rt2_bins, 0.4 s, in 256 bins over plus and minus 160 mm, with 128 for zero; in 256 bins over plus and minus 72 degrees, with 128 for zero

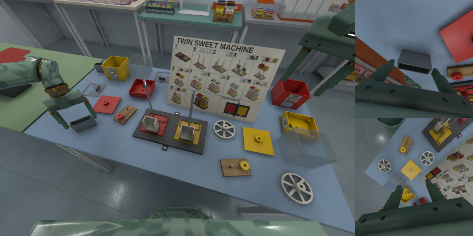R 421 -292 301, -1 1 -100, 72 69 0, 60. L 486 406 52, -36 -20 -91, 49 -87 0, 98. Base. Head 0 54. Camera 177 0 496, 59 0 -81, 0 -100 0

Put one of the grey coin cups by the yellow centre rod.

0 128 128 128 128 128 128 116 128 128 119 128 128 128 28 128 128 128 128 128
